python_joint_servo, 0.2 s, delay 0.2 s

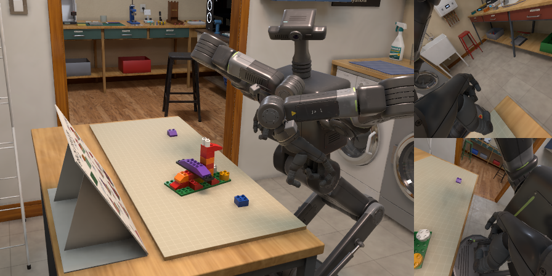R joints 130 -9 -92 110 -42 106 55, 234 7 128, 20 -9 -98, -43 -90 0, 32, tips 15 14 108, 16 79 109, 7 44 74, -10 40 66, -21 39 59. L joints 146 51 -133 114 117 -115 -155, 360 359 126, 10 18 -98, 88 -47 0, 32, tips 15 -14 108, 16 -79 109, 7 -43 74, -10 -40 66, -22 -39 60. Torso joints 181. Base. Camera 1183 1042 642, -55 -76 -35, -82 57 4
right.servo_j([2.265, -0.163, -1.610, 1.919, -0.735, 1.850, 0.957])
right.gripper.move(0.032)
right.move_thumb(0.015, 0.014, 0.108)
right.move_index(0.016, 0.079, 0.109)
right.move_middle(0.007, 0.044, 0.074)
right.move_ring(-0.010, 0.040, 0.066)
right.move_little(-0.021, 0.039, 0.059)
left.servo_j([2.546, 0.896, -2.324, 1.981, 2.047, -2.002, -2.704])
left.gripper.move(0.032)
left.move_thumb(0.015, -0.014, 0.108)
left.move_index(0.016, -0.079, 0.109)
left.move_middle(0.007, -0.043, 0.074)
left.move_ring(-0.010, -0.040, 0.066)
left.move_little(-0.022, -0.039, 0.060)
torso.move(0.181)
base.move(0.000, 0.000, 0.000)

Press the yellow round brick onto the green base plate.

right.servo_j([2.264, -0.169, -1.611, 1.929, -0.728, 1.836, 0.967])
right.move_thumb(0.014, 0.014, 0.108)
right.move_index(0.015, 0.079, 0.109)
right.move_middle(0.007, 0.044, 0.073)
left.servo_j([2.548, 0.897, -2.323, 1.982, 2.047, -2.003, -2.704])
left.move_index(0.016, -0.079, 0.108)
left.move_middle(0.007, -0.043, 0.075)
left.move_little(-0.021, -0.040, 0.059)
